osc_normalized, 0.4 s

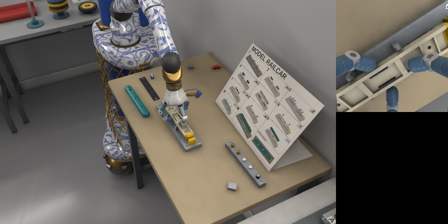R 692 10 45, 22 1 -98, 50 -86 11, 48, tips 0 -32 132, 27 16 132, -28 17 132. Base. Camera 1553 -383 950, -69 28 -67, 40 91 -3

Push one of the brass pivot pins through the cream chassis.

[-0.102, 0.001, 0.267, 0.000, 0.000, 0.000, 0.66, 0.000, 0.074, 0.001, -0.071, -0.043, -0.002, 0.066, -0.043, 0.001, 0.000, 0.000, 0.000]
